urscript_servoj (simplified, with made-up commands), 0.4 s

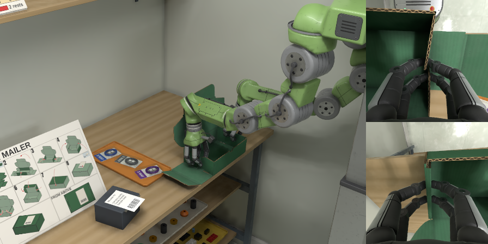R joints -15 -18 45 69 22 -100 -41, 493 -126 65, 25 -9 -96, 6 100 -8, 2, tips 18 -5 142, 18 13 142, -18 14 144, -18 -4 143. L joints -11 11 35 37 39 -110 -44, 514 97 29, -14 -3 -99, 2 100 -3, 0, tips 18 3 145, 18 -9 145, -18 -2 145, -18 10 145. Torso joints 799. Base. Camera -438 1439 1091, 54 -70 -47, -78 -62 3
right: servoj([-0.2649, -0.3160, 0.7795, 1.2107, 0.3816, -1.7450, -0.7208])
right: rq_move(251)
right: set_thumb([0.018, -0.005, 0.142])
right: set_index([0.018, 0.013, 0.142])
right: set_middle([-0.018, 0.014, 0.144])
right: set_ring([-0.018, -0.004, 0.143])
left: servoj([-0.1967, 0.1956, 0.6098, 0.6474, 0.6787, -1.9269, -0.7760])
left: rq_move(255)
left: set_thumb([0.018, 0.003, 0.145])
left: set_index([0.018, -0.009, 0.145])
left: set_middle([-0.018, -0.002, 0.145])
left: set_ring([-0.018, 0.010, 0.145])
set_torso([0.799])
set_base([0.000, 0.000, 0.0000])

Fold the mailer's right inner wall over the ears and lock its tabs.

right: servoj([-0.2912, -0.4974, 0.6952, 1.4444, 0.1403, -1.3117, -0.8268])
right: rq_move(255)
right: set_thumb([0.018, 0.004, 0.138])
right: set_index([0.018, -0.002, 0.137])
right: set_middle([-0.018, -0.004, 0.135])
right: set_ring([-0.018, 0.014, 0.133])
left: servoj([-0.1957, 0.2190, 0.5803, 0.6240, 0.6724, -1.9122, -0.7874])
left: set_thumb([0.019, -0.027, 0.123])
left: set_index([0.018, 0.034, 0.112])
left: set_middle([-0.018, 0.039, 0.110])
left: set_ring([-0.018, -0.033, 0.114])
set_base([0.000, 0.000, -0.0001])
